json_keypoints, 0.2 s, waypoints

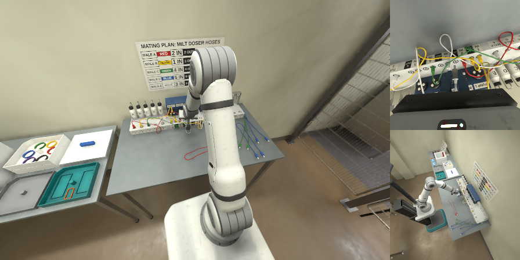R 661 -14 147, 61 -1 -79, 16 98 12, 14. Base. Head -17 47. Camera -1 127 747, 65 -20 -73, -29 -96 0
{"arm": {"points": [587.5, -13.2, 242.1, 658.2, -30.5, 145.2, 663.7, 2.5, 149.2]}, "base": [0.0, 0.0, 0.000], "head": [-0.299, 0.821]}

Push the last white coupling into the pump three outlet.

{"arm": {"points": [611.7, -54.6, 218.1, 695.5, -69.2, 132.8, 696.8, -49.3, 133.1]}, "base": [-0.1, 0.0, 0.000], "head": [-0.298, 0.818]}
